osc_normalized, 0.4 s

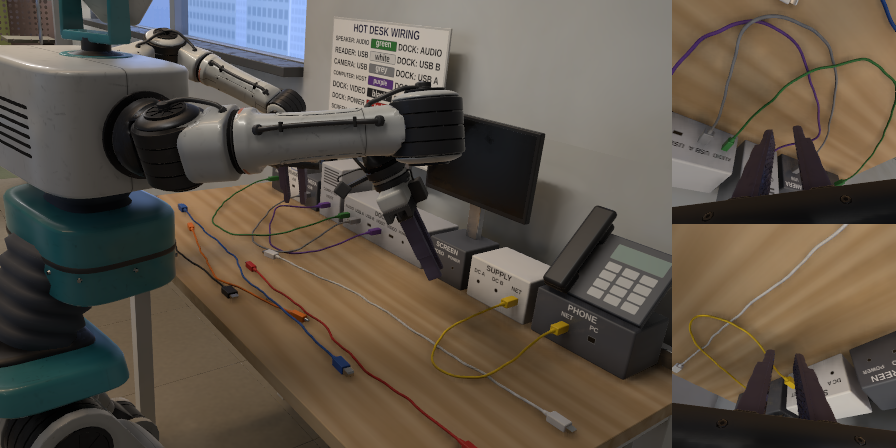R 486 -356 856, 27 -44 -86, 85 52 0, 26. L 564 89 855, 41 30 -86, -59 81 0, 26. Base. Camera -363 -906 1284, 69 64 -34, 70 -71 6

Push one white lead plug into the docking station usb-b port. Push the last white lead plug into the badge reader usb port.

[-0.044, -0.123, -0.007, 0.000, 0.000, -0.097, 0.60, -0.104, -0.066, -0.014, 0.000, 0.000, 0.181, 0.60, 0.000, 0.000, 0.000]
